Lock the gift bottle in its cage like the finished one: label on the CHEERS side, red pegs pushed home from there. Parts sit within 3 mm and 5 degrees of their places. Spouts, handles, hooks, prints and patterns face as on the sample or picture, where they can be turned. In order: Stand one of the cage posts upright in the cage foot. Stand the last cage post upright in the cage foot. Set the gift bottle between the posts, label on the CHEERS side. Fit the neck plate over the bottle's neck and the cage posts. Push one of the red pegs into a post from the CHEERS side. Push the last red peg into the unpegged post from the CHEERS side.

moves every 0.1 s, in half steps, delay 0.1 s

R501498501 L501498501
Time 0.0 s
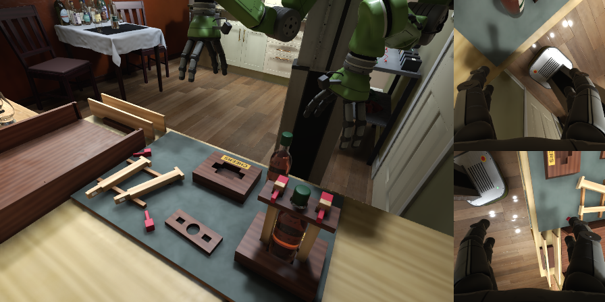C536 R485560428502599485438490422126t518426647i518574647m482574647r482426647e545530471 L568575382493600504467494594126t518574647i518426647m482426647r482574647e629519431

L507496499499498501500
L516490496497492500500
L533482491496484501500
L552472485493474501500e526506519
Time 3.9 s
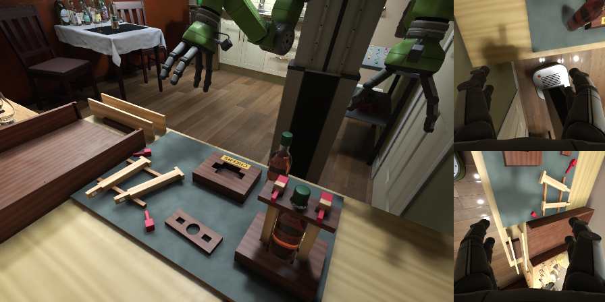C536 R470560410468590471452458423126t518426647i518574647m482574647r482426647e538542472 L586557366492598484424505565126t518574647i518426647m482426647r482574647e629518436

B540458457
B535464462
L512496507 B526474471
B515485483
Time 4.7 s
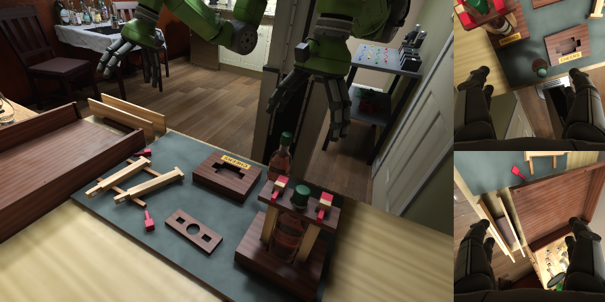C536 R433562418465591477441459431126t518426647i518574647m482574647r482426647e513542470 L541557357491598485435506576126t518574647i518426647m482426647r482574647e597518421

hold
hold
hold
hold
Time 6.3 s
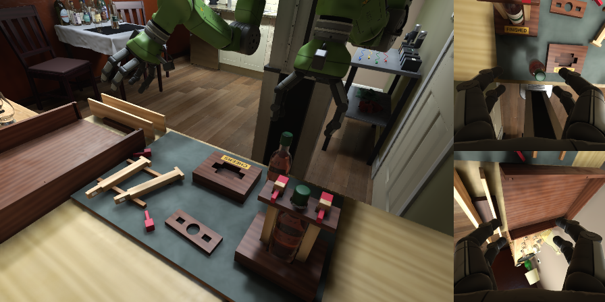C536 R431564410438578486472462412089t518445647i518550647m482550647r482450647e515543474 L540558358492599487410499544090t518556647i518450647m482450647r482550647e595522418

R495502482516478529500t500509500i500489500m500489500r500511500 L499500502505462503500t500501500i500504500m500504500r500496500
R496502485516478529500t500509500i500489500m500489500r500511500 L499500502505462503500t500493500i500519498m500519498r500481498
R496502485516476529500t500509500i500495500m500495500r500505500 L499502504505462503500t500499500i500501500m500501500r500499500
R495502487516476529500t500508500i500496500m500496500r500504500 L499502504504462505500t500494500i500504500m500504500r500496500
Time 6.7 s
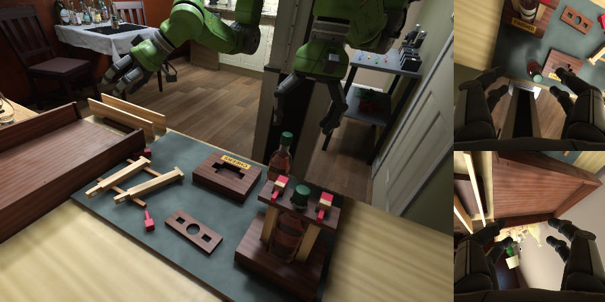C536 R429565406427567484491468406069t518453647i518539647m482539647r482461647e516544478 L540558358493599488402496521081t518551647i518454647m482454647r482546647e594524417

R495502487518478527500t500509500 L499502504505462503500t500499499i500491500m500491500r500509500
R495502487519478528500t500506499i500488498m500488498r500512498 L498502503503462502500
R496502488519476528500t500502500i500499500m500499500r500501500 L498500503503462502500i500495500m500495500r500505500
R496502488519476528500t500502500i500501500r500499500 L499502502505462503500
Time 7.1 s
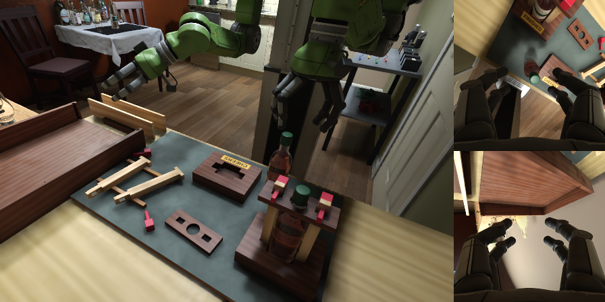C536 R428565402417552479515483403051t518465647i518532647m482532647r482468647e517544482 L539559358494599490401493490074t518546646i518456646m482456646r482544646e593525416

R496502488519476525500 L499502502505462503500
R498502489520476527500m500502500 L499502502503462502500
R498504489520478527500 L499502504504462501500e498494499
R499504487520478527500 L499500504503462502500
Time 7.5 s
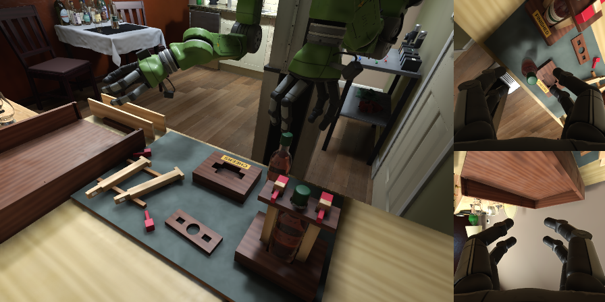C536 R426565399413539470533502406050t518467647i518533647m482533647r482468647e519544485 L539559359494599491408492463077t518546646i518454647m482454647r482546647e592526415

R500504486520478524500 L498500503503462502500
R502504487522476525500 L498502503503462502500e497496498
R502502487520476527500 L499502502504462501500
R502502487520476527500 L500502503504462501500e498494499
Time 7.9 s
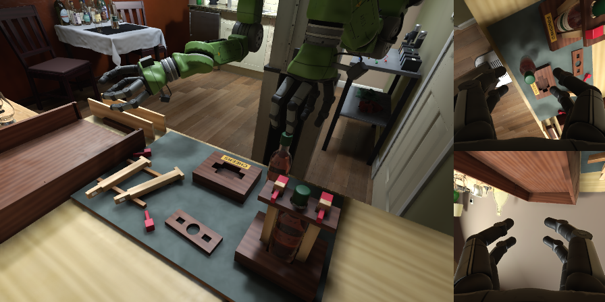C536 R426566396412529461545523414050t518467647i518533647m482532647r482467647e520543487 L538560359495600492422492438077t518546646i518454647m482454647r482546647e591525415

R502502484520478527500 L499502504503462502500
R503500482520478527500e504504498 L499502504503462502500e500492500
R504500481522478525500e507508497 L499502502503462502500
R504500481522476525500e508508496 L499502502503462502500e498494499
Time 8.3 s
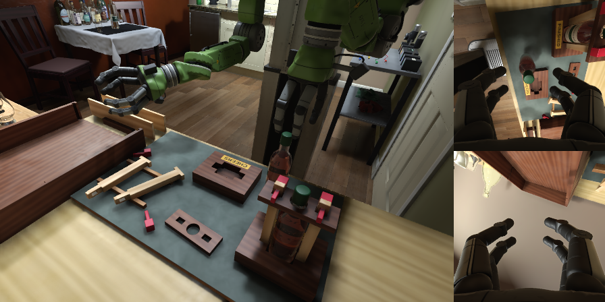C536 R426566392415519451552544427050t518467647i518533647m482533647r482467647e521543487 L538560360496600494441493419077t518546646i518454647m482454647r482546647e591525414

R504500481520476527500 L498500503502462501500
R502496480520478527500 L499500504503462500500
R502494477519478525500 L498500503503462500500e497496498
R500494476519476525500 L499502502504462501500
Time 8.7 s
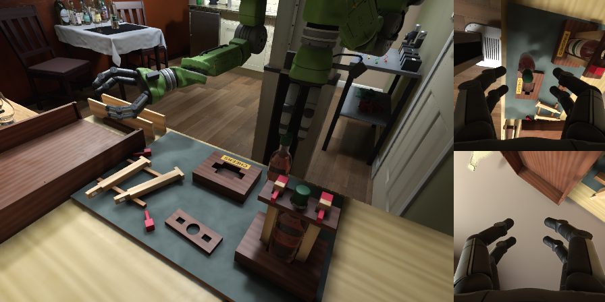C536 R427566387421512440552564444050t518467647i518533647m482533647r482467647e523545485 L537561360497600495466495406077t518546646i518454647m482454647r482546647e591524414

R498492474520476527500 L499502502504462501500e498494499
R497490473519478528500 L499502502502460501500
R497488473519478528500 L499502504502460501500e500494500
R494486474520478527500 L499502504503462500500
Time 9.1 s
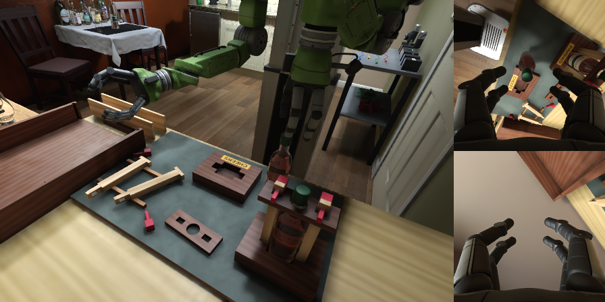C536 R427565382429508430547579461050t518467647i518533647m482533647r482467647e522546482 L537561360498600497490497401077t518546646i518454647m482454647r482546647e590523413

R490484473520478527500 L499502504503462500500
R488484475520478527500 L498502503503462500500e497496498
R486482475520480527500 L498502503503462500500
R483482476523480526500 L498500503503462500500
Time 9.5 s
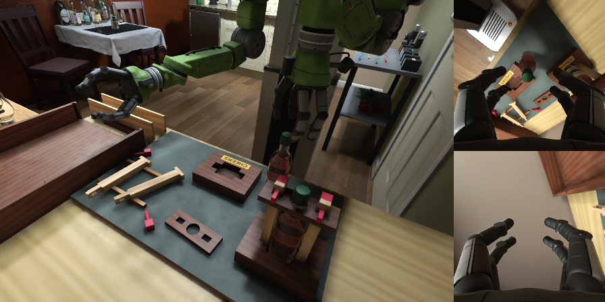C536 R425562375441505420533592482050t518467647i518533647m482533647r482467647e519546476 L536562361499600498521499402077t518546646i518454647m482454647r482546647e590523413

R479482478524480524500e483502483 L499502504503464500500e498500499
R478482479526482526500 L500500503502466501500
R475482480526482526500 L500500503500474500500
R473482483527482524500 L500500503500484500500
